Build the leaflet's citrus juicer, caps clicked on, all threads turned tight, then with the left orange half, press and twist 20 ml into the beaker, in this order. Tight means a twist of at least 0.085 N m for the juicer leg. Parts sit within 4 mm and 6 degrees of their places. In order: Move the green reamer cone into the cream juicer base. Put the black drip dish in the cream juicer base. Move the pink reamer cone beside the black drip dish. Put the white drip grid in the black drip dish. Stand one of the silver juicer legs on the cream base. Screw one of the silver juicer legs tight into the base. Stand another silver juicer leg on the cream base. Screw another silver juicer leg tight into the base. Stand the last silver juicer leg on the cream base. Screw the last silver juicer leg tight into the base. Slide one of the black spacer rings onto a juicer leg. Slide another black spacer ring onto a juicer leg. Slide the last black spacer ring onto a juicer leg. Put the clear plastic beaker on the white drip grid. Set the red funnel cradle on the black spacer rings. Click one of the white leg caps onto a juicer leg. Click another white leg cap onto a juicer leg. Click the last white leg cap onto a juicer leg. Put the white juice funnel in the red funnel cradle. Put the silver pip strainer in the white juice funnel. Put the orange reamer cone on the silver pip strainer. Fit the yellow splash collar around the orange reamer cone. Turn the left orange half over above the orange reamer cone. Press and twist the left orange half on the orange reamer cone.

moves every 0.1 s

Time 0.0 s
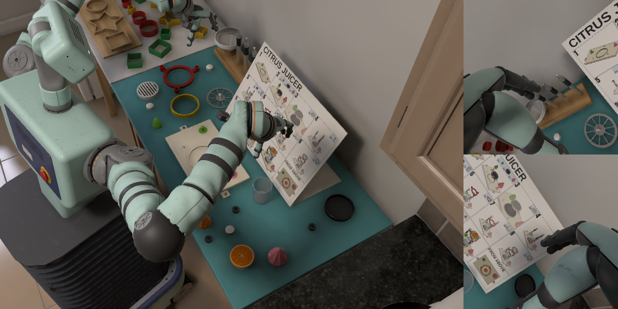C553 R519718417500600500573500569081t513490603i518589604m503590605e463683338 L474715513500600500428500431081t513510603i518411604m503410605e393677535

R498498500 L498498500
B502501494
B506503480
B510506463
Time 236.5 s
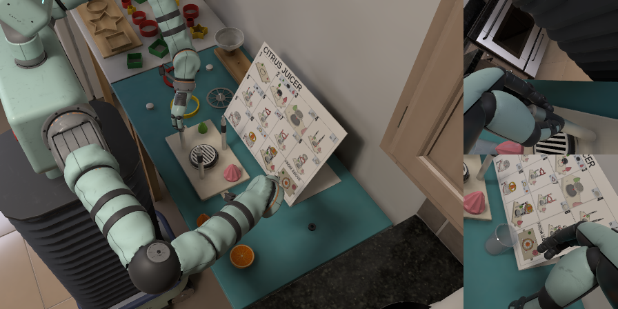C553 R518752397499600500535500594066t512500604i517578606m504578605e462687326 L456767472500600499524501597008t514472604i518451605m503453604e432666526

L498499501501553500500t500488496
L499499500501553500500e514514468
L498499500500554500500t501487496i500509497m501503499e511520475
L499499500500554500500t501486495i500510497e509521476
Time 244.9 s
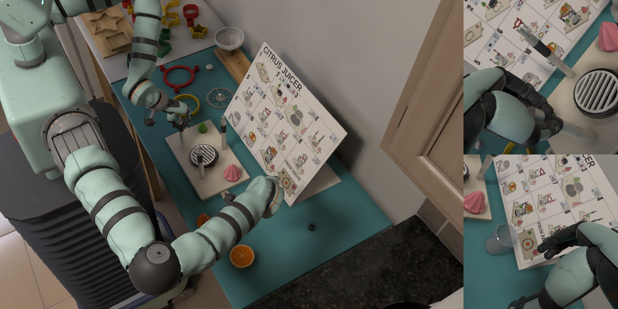C553 R518752397499600500535500594066t512500604i517578606m504578605e462687326 L456767472500600500404500471008t513472604i517452605m503451605e435675522

L498499501499553500500m501506498e482489534
L498499501499556499500e483484526
L498498501500556499500t500484494
L499498501500555500500t500485495i498508497
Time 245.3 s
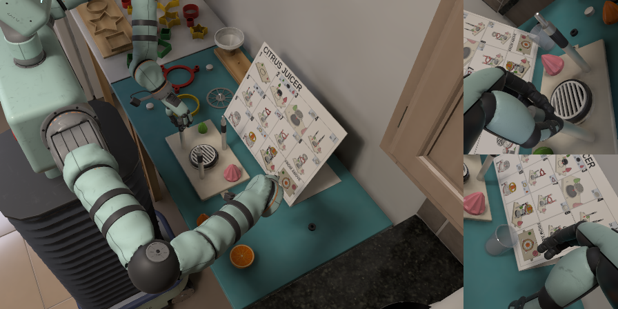C553 R517752398499600500535500594066t512500604i517578606m504578605e462687326 L456767472500600500413500550007t514472603i519452605m503452605e428668533

L499498501499555500500
L499498501499555500500t500487496i499507497m501505498
L499499501500555500500t499488496m501504498
L499499502500556500500t499489496i500506497
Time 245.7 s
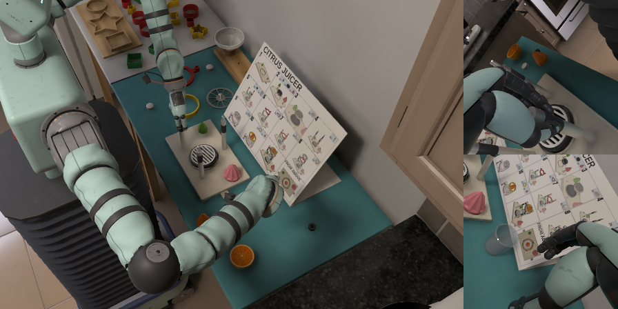C553 R518752397499600500535500594066t512500604i517578606m504578605e462687326 L455767472500600500478501597008t514473604i518452604m503452605e428666533

L499498501500556500500i499505498m500503498e512513484
L500498501500555500500t498488496i499506498m500504498
L500499501501554500500t499483494i499509496m500506497
L500498500501555500500t499482493i499512495m501507497
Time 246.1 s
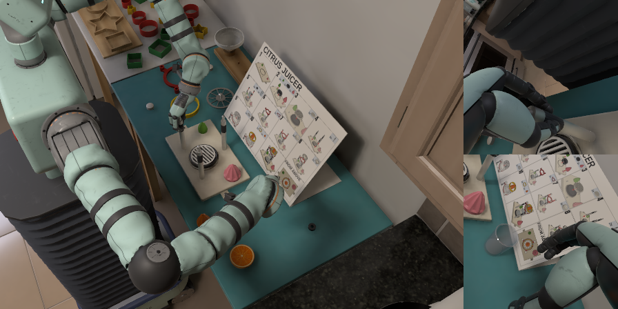C553 R518752397499600500535500594066t512500604i517578606m504578605e462687326 L455767473500600499557500582008t514472604i517451605m503451605e433671524

L500498500500555500500e515510462
L500498500500555500500e513511462
L500498499501555499500
L499498499501552499500t498487496i500509497m500505498e507501464
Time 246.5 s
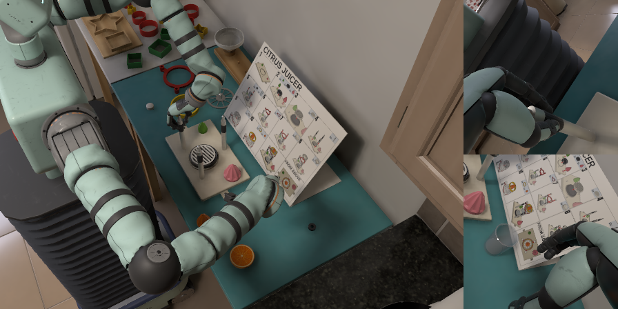C553 R518752397499600500535500594066t512500604i517578606m504578605e462686326 L456767473500600499599500513008t514471603i517451605m504451605e439674508

L499498499501533500500t499496499i500503499m500502499
L499498499500510500500t500501500i500499500m500499500
L498498499500483500500
L498499500500461500500t499502500i499499500m500498500
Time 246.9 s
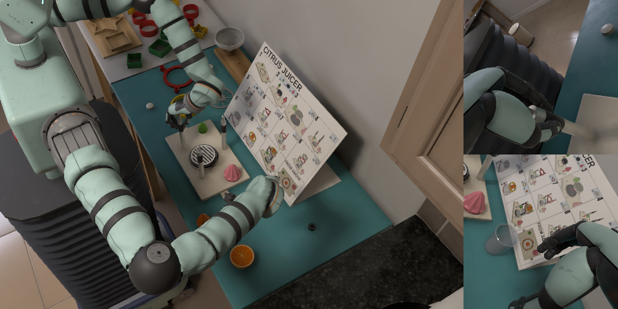C553 R518752397499600500535500594066t512500604i517578606m504578605e462687326 L456767473500600500600500496012t515474604i517449605m504450605e439675505

L498499501500453500500t499502500i500498500m500497500
L498499501500451500500
L498498500500450500500
L498498500500451500500i500499500m500497500
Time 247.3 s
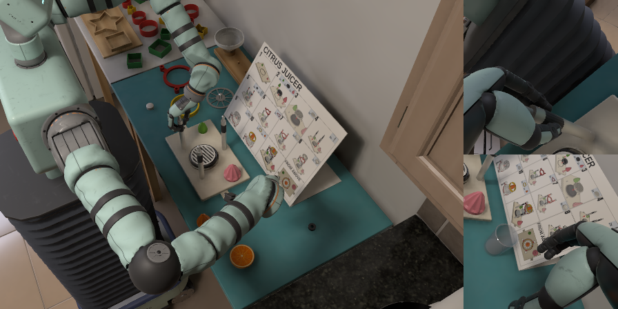C553 R518752397499600500535500594066t512500604i517578606m504578605e462687326 L456767473500600501577500564016t514475604i517447605m504447605e435676523

L498498500499451500500i500498500
L498499500499451500500t499501500
L498499500499451499500i500498500
L499498499500450499500
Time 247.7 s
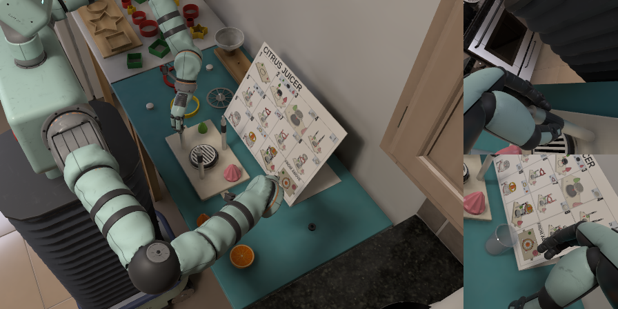C553 R518752397499600500535500594066t512500604i517578606m504578605e462687326 L456767472500600500513500599018t513476604i517445605m504445605e427673535

L499498499499450500500t500501501
L499498499499451500500
L499498499500451499500
L499499500501451499500
